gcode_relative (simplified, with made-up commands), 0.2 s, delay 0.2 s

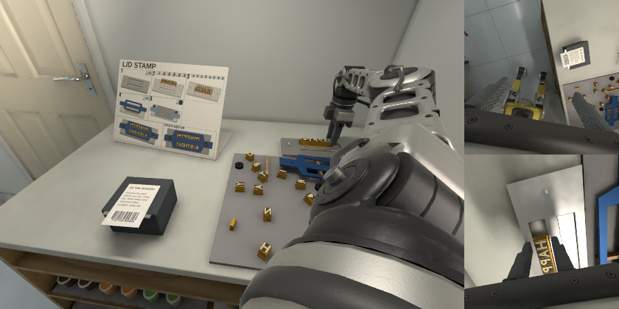R 168 -783 905, 0 0 -100, -47 88 0, 33. L 402 -42 1276, 0 0 -100, 0 -100 0, 110. Base. Head -55 35. Camera 91 -72 1278, 47 -67 -58, -82 -58 0

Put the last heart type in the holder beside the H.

T1 G91 G1 X-3.7 Y30.1 Z5.3 A-0.3 B0.3 C3.6 S33.3
